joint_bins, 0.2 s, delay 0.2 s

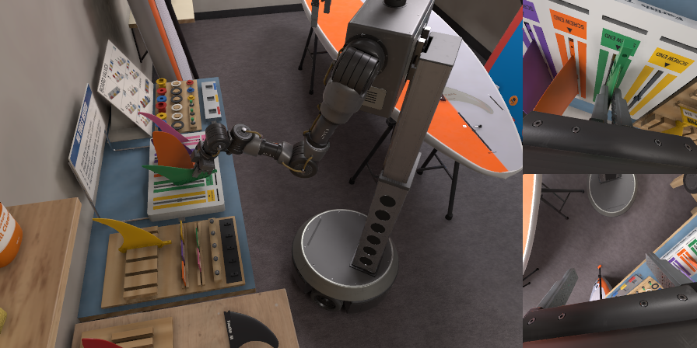R joints 139 18 -89 135 -63 43 -142, 302 -96 507, 0 0 -100, 0 100 0, 110. L joints 12 1 17 101 25 -84 -3, 542 430 93, 46 15 -88, -60 78 -18, 8. Torso joints 926. Base. Camera -126 1166 1105, 32 -60 -73, -89 -46 -1

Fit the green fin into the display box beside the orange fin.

128 128 128 128 128 128 127 255 132 151 89 121 141 120 151 0 128 128 128 128
